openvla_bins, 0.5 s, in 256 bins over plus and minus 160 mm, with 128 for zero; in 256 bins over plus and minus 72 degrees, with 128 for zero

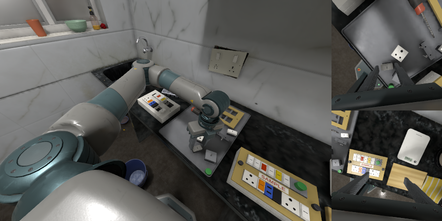R 531 187 232, 0 71 71, 84 39 -39, 128. L 152 163 529, 0 71 71, 96 -19 19, 57. Base. Camera 1388, 0 -71 -71

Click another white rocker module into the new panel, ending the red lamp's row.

128 128 128 128 128 128 255 128 134 133 128 128 128 114 128 128 128
